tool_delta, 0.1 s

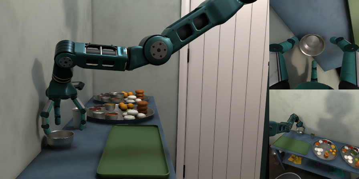R -231 254 879, 0 100 0, 48 0 -88, 103, tips 0 -60 153, 52 30 153, -52 30 152. Base. Camera 323, 0 15 99, 100 -1 0

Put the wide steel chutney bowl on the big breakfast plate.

R502498517500500500501t500500500i500500500m500500500 B500500500
